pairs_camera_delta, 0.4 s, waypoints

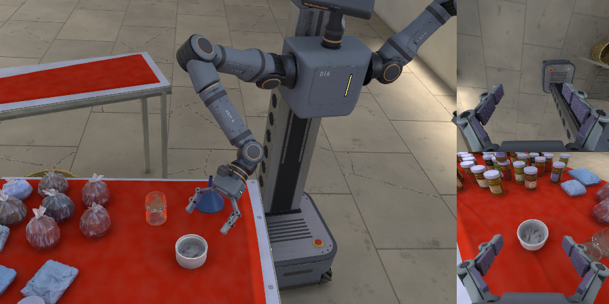R -63 188 1129, -55 80 -24, -80 -41 44, 106. L 743 -91 1298, -8 79 60, -97 8 -23, 106. Camera 928, 8 -79 -60

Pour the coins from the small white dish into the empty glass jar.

done
